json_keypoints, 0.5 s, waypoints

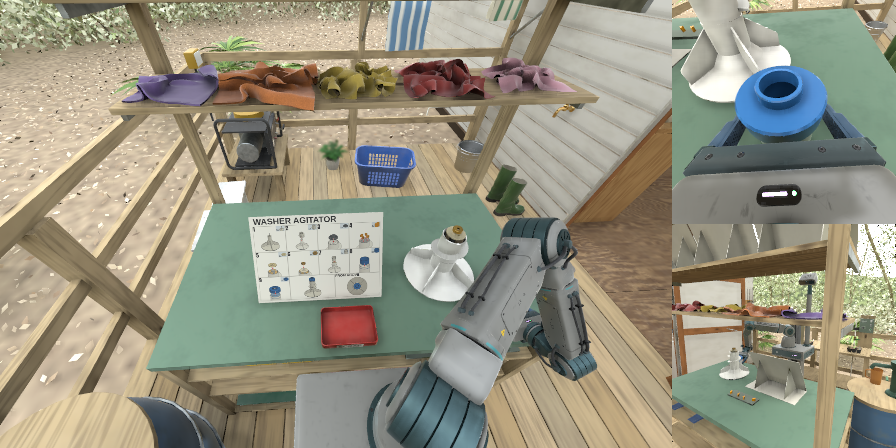R 367 -398 42, 87 16 -47, 18 -98 0, 106. Base. Camera 4 145 824, 70 -4 -71, -6 -100 0
{"arm": {"points": [262.8, -417.0, 98.6, 356.1, -336.1, 42.3, 378.3, -460.5, 42.3]}, "base": [0.0, 0.0, 0.000]}

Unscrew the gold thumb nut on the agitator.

{"arm": {"points": [251.3, -419.4, 120.1, 344.4, -337.9, 63.9, 366.9, -463.6, 63.8]}}
